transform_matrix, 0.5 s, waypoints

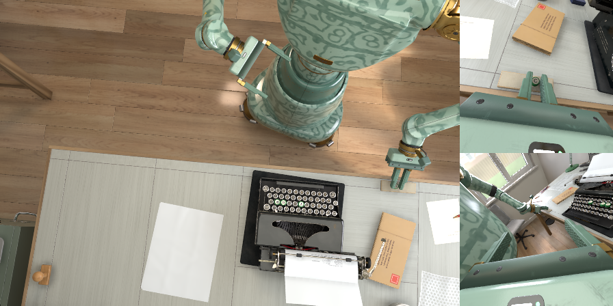R 275 -112 282, 12 96 -26, 95 -19 -27, 110. L 372 390 31, 78 20 -59, 26 -97 1, 17. Base. Camera 709 -72 1384, -16 -7 -98, -38 92 0
right matrix: 0.304 0.945 0.117 0.275 0.213 -0.187 0.959 -0.112 0.929 -0.267 -0.258 0.282; gripper: 0.110
left matrix: 0.572 0.256 0.779 0.372 0.160 -0.967 0.201 0.390 0.805 0.010 -0.594 0.031; gripper: 0.017
base: 0.000 0.000 0.000

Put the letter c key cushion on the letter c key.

right matrix: 0.304 0.946 0.117 0.275 0.213 -0.187 0.959 -0.112 0.929 -0.266 -0.258 0.282
left matrix: 0.545 0.242 0.802 0.401 0.139 -0.970 0.198 0.336 0.826 0.004 -0.563 0.073; gripper: 0.014
